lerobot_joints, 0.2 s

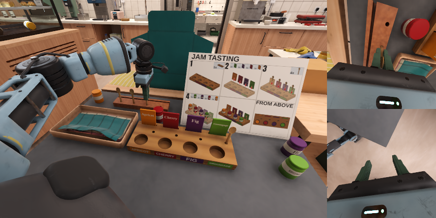R joints -9 104 68 133 113 -99 -9, 358 -330 165, 1 0 -100, 91 -41 1, 60. L joints 130 60 -91 77 92 -95 -44, 576 462 74, -1 0 -100, -88 -48 1, 8. Torso joints 286. Base. Head 40 38. Camera 216 56 419, 60 51 -62, 64 -77 0
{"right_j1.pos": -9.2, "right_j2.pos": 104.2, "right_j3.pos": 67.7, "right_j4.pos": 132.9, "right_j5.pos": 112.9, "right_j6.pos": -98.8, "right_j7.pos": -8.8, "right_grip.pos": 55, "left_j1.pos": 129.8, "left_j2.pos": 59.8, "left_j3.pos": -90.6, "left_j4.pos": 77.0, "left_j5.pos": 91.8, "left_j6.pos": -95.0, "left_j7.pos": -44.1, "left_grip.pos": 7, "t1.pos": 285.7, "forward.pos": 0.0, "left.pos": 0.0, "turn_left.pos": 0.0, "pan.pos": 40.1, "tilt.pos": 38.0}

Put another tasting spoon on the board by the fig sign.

{"right_j1.pos": -9.2, "right_j2.pos": 104.2, "right_j3.pos": 67.7, "right_j4.pos": 132.9, "right_j5.pos": 112.9, "right_j6.pos": -98.8, "right_j7.pos": -8.8, "right_grip.pos": 55, "left_j1.pos": 131.1, "left_j2.pos": 59.4, "left_j3.pos": -89.8, "left_j4.pos": 76.4, "left_j5.pos": 92.0, "left_j6.pos": -97.1, "left_j7.pos": -44.3, "left_grip.pos": 5, "t1.pos": 285.7, "forward.pos": 0.0, "left.pos": 0.0, "turn_left.pos": 0.0, "pan.pos": 40.0, "tilt.pos": 38.0}
